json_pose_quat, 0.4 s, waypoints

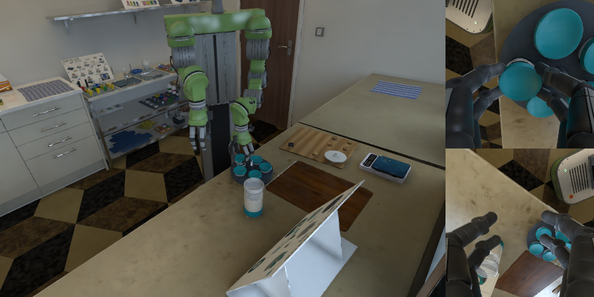R 561 -216 235, -1 0 -100, -92 40 1, 57, tips 18 -37 146, 18 36 147, -18 36 147, -18 -36 147. L 468 -23 60, 0 0 -100, 85 52 0, 35, tips 20 25 145, 18 -26 145, -18 -29 146, -18 30 146. Base. Camera 1434 -332 759, -82 19 -54, 25 97 -5
{"right": {"position": [0.561, -0.216, 0.235], "rotation": [0.002, 0.547, -0.837, -0.004], "gripper": 0.057, "thumb": [0.018, -0.037, 0.146], "index": [0.018, 0.036, 0.147], "middle": [-0.018, 0.036, 0.147], "ring": [-0.018, -0.036, 0.147]}, "left": {"position": [0.468, -0.023, 0.060], "rotation": [0.002, -0.488, -0.873, 0.002], "gripper": 0.035, "thumb": [0.020, 0.025, 0.145], "index": [0.018, -0.026, 0.145], "middle": [-0.018, -0.029, 0.146], "ring": [-0.018, 0.030, 0.146]}, "base": [0.000, 0.000, 0.000]}

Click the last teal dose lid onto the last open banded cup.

{"right": {"middle": [-0.018, 0.037, 0.147]}, "left": {"position": [0.467, -0.022, 0.039], "rotation": [0.001, -0.488, -0.873, 0.001], "gripper": 0.021, "thumb": [0.019, 0.002, 0.136], "index": [0.019, 0.009, 0.130], "middle": [-0.017, 0.009, 0.130], "ring": [-0.017, -0.010, 0.129]}}
